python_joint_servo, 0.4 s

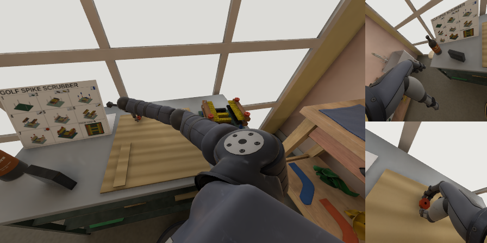R joints 59 27 -52 52 19 -80 77, 709 -367 38, 0 0 -100, 54 -84 0, 25, tips 15 26 124, 24 66 125, 7 65 125, -9 40 62, -21 39 56. L joints 4 118 36 118 110 -79 43, 402 303 461, 0 0 -100, -100 0 0, 96, tips 15 12 123, 21 -106 124, 4 -106 125, -13 -107 122, -28 -104 102. Torso joints 777. Base. Head -52 44. Camera 101 -65 604, 44 -57 -70, -79 -61 0
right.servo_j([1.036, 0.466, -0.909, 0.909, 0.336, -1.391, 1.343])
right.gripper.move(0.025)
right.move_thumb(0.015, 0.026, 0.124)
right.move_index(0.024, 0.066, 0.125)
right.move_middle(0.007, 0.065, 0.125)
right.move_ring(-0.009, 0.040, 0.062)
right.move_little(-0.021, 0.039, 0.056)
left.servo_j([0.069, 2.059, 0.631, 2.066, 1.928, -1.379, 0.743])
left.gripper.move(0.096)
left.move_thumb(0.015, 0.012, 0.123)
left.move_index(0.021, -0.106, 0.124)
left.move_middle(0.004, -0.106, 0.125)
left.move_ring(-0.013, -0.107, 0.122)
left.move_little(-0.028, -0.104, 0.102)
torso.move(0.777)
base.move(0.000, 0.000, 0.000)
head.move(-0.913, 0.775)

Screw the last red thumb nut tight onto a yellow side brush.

right.servo_j([0.991, 0.620, -0.829, 1.144, 0.345, -1.639, 1.475])
right.gripper.move(0.010)
right.move_thumb(0.016, 0.040, 0.120)
right.move_index(0.023, 0.057, 0.123)
right.move_middle(0.006, 0.058, 0.123)
right.move_ring(-0.010, 0.040, 0.058)
right.move_little(-0.021, 0.040, 0.053)
left.servo_j([0.068, 2.060, 0.631, 2.066, 1.928, -1.379, 0.743])
